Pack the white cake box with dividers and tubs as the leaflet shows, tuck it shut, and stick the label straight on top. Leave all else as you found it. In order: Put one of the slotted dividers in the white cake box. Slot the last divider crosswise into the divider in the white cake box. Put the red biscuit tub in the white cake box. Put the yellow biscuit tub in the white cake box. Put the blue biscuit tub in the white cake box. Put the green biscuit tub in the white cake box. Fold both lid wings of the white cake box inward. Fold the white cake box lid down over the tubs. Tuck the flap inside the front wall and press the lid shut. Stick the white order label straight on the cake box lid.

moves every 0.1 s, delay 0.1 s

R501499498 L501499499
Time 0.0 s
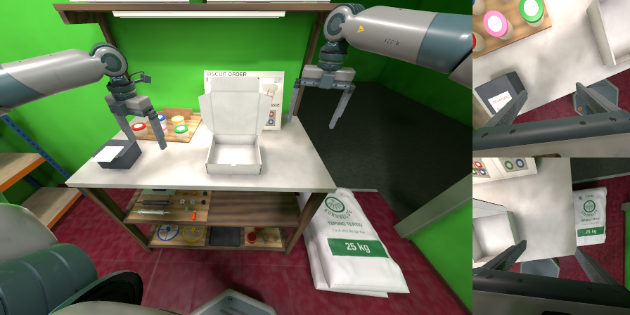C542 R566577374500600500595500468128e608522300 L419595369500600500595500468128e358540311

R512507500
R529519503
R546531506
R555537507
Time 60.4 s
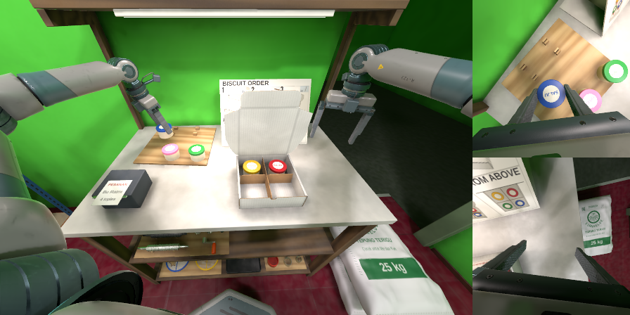C542 R594596378500600500595500468128e621535297 L420601410518597519573500432066e366541322

L525469478
L540483464e500491497
L550494455e500494498
L555499451500500500500e502493500
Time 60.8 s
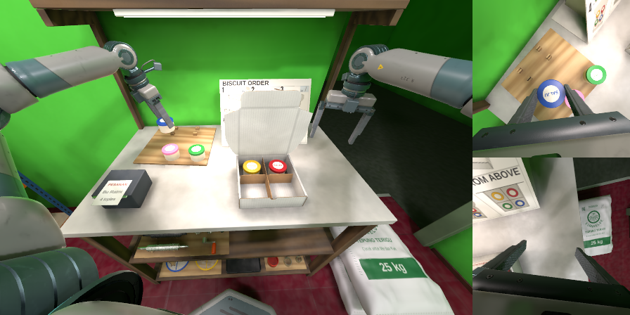C542 R594596377500600500595500468128e621535297 L430593401517597519573500432066e366538321

L556500451e505493503
L556501450e508491506
L556501450e512488509
L556500450
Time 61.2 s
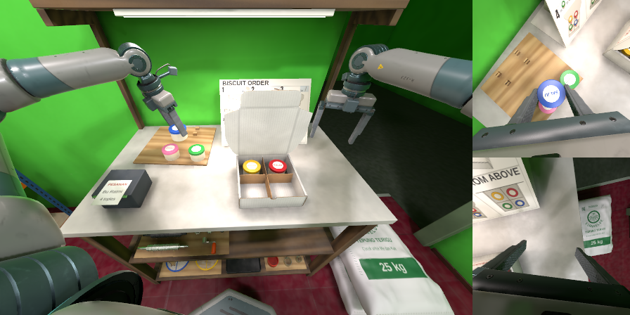C542 R594596378500600500595500468128e621535297 L448594385517597520573501432066e367535322

L556500450
L556500450
L557501451e530479520
L559501452e537476523
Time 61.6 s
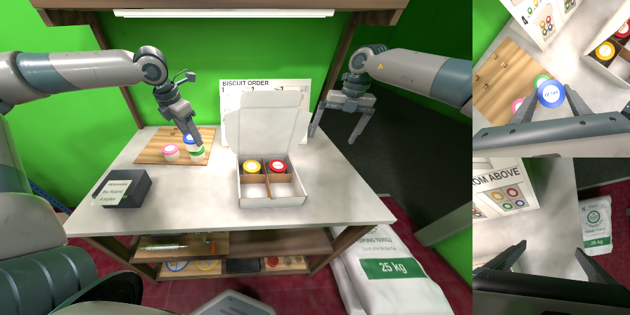C542 R594596378500600500595500468128e621535297 L466594369517597520573501432066e374530327

L561502455e544473526
L563502459e552473528
L565503464e560474530
L567504468e566476529
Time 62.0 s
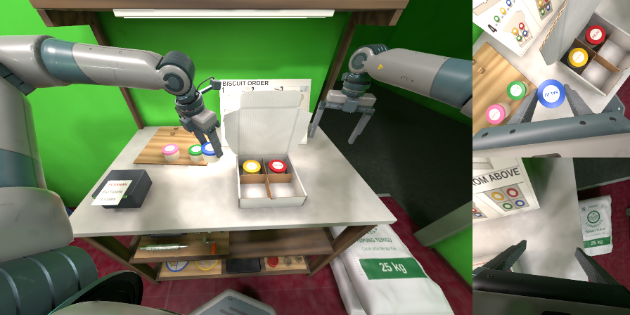C542 R594596378500600500595500468128e621535297 L485595356517597519573501432066e390520335

L569505471e571479528
L569505473e575482525
L570505475e577485522
L570505476e578488518
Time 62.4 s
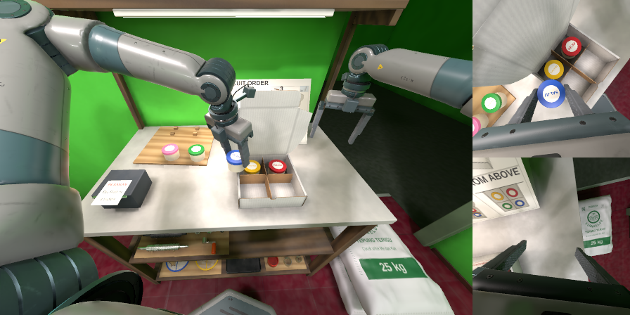C542 R593597378500600500595500468128e621535297 L507597347517597519573501432066e414513343

L570506476e579491513
L570505476e579494509
L569505476e579496504
L565505477
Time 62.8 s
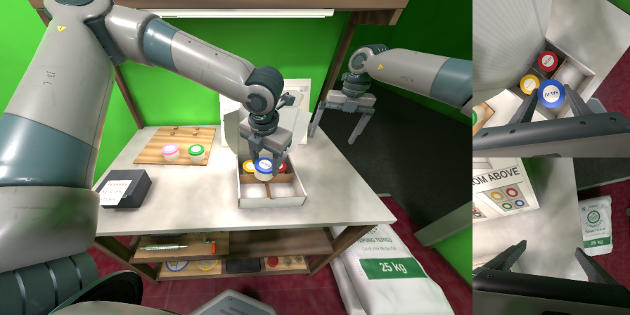C542 R593596378500600500595500468128e620535297 L530599339517597519573501432066e440509346

L547503483
L525501490
hold
hold
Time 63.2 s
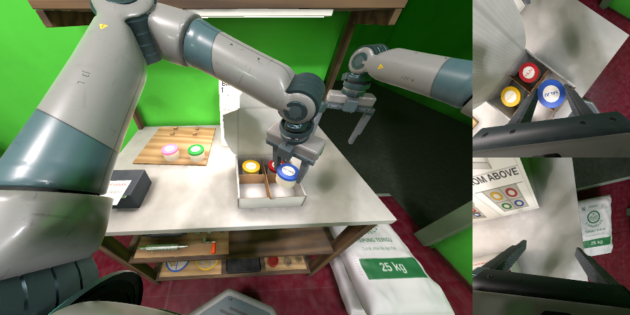C542 R593597378500600500595500468128e620535297 L542600335517597519573500432066e453509346

L498499499
hold
L499504499
L498512499
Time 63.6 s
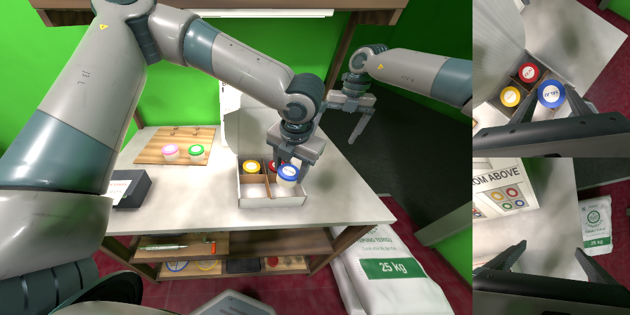C542 R593596378500600500595500468128e620535297 L542600335518597519573500432066e453509346

L497521499
L498529500
L499533500
L499534499e508520509
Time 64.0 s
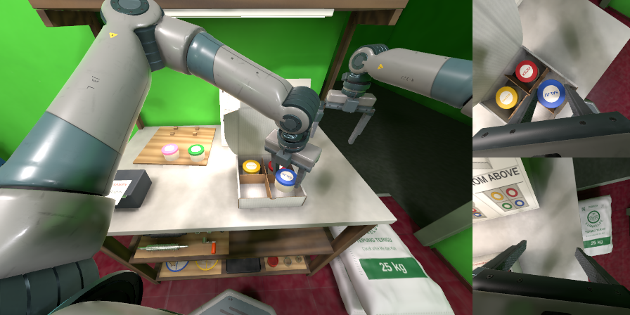C542 R593596378500600500595500468128e621535297 L542609335517597519573500432066e455514348

L499529499e509516506
L499521499
L499513499500500500510
L499506499500500500509
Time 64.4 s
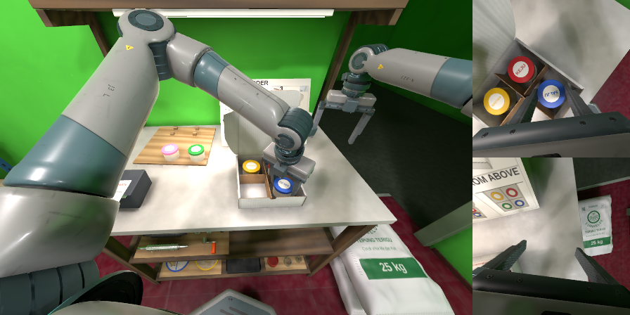C542 R593596377500600500595500468128e620535297 L542617335518597519573500432071e457518350

hold
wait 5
L498499499
hold
hold
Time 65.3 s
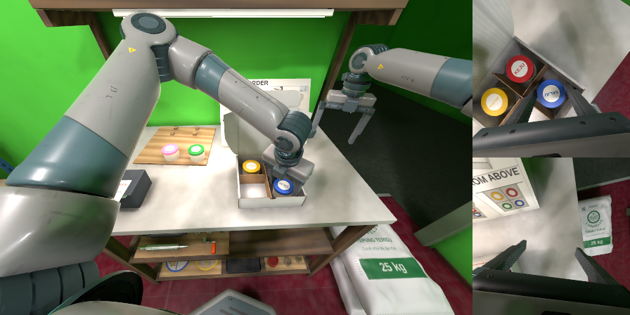C542 R593596378500600500595500468128e620535297 L541618335517597519573500432075e457519350

hold
hold
L499490499
L499479499
L499465499
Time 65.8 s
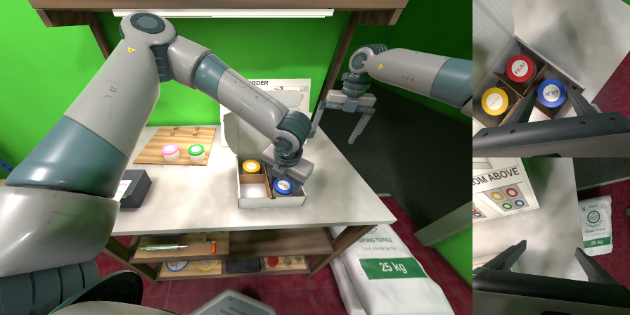C542 R593596377500600500595500468128e620535297 L541617335517597519573500432075e456517349

L498456499500500500511
L494452501
L485456503e474479491
L467469509e459487494
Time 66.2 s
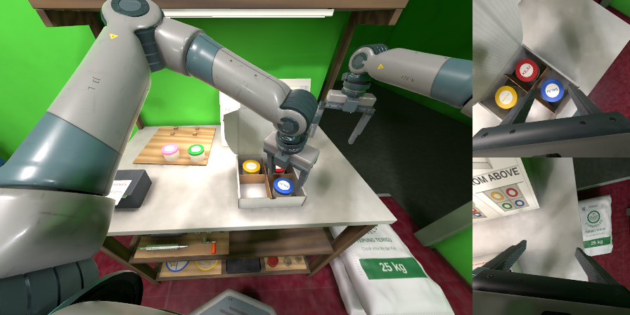C542 R593596378500600500595500468128e620535297 L540603335518597519573500432086e450510347

L449484513e442497497
L436496517e430507499
L430500518e424513497
L430501519e423516494
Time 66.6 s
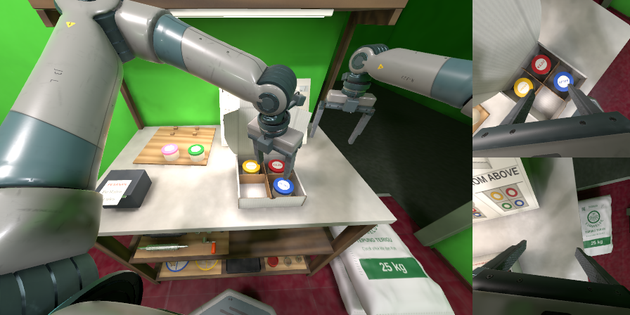C542 R593596378500600500595500468128e620535297 L525597340518597519573500432086e429510345

L430502519e423519490
L431502522e425523486
L433503526e427525482
L435505531e433527480
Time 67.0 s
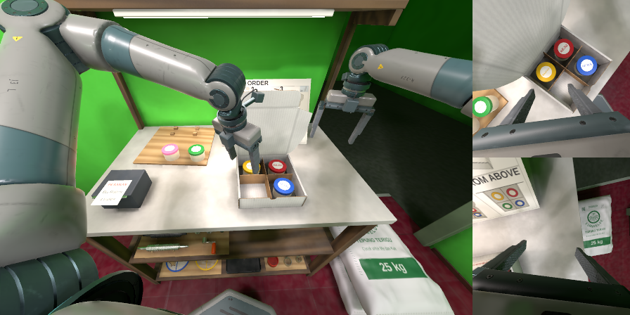C542 R593596378500600500595500468128e621535297 L502598347518597519573500432086e404517341

L439506536e439528479
L442508541e448528480
L446509545e456528482
L448510548e463528484
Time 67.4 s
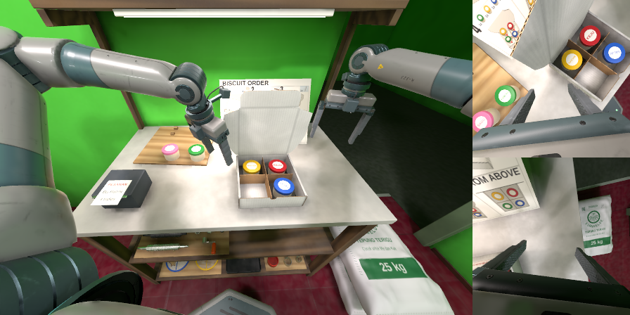C542 R594596378500600500595500468128e621535297 L482601360518597518573499431086e385526334

L449510549501500501500e469525485
L449510549e474522486
L451509547e479518488
L465506533501500500500
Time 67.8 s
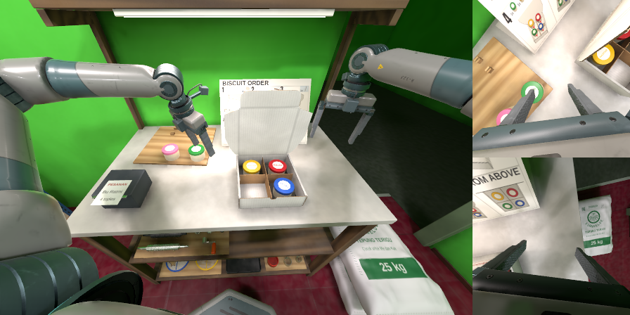C542 R594596378500600500595500468128e621535297 L465604376518597518573499431086e375534329

L481502518
L495500505
hold
hold
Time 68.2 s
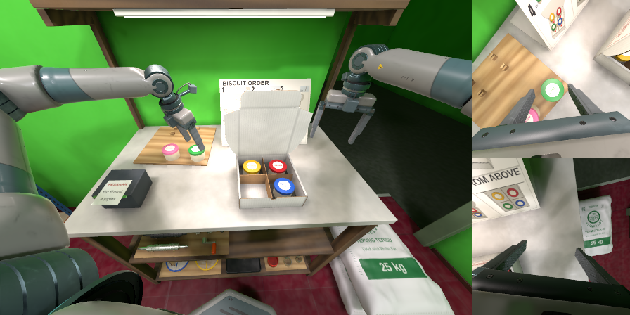C542 R594596378500600500595500468128e621535297 L458606383518597519573499431086e373536327

hold
hold
hold
L502498499
hold
